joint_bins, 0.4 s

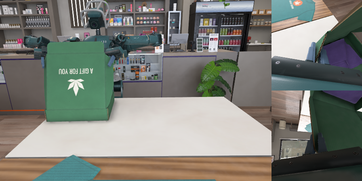R joints 111 57 -104 109 -107 45 26, 578 -194 307, 71 33 -62, -52 84 -16, 9. L joints 109 56 -101 113 65 -51 36, 565 177 309, 73 -27 -62, -47 -87 -17, 9. Torso joints 398. Base. Camera 1586 385 472, -95 -5 -30, -4 100 -2

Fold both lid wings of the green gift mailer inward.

123 117 133 143 79 160 220 21 125 113 131 139 91 92 210 22 128 128 128 128
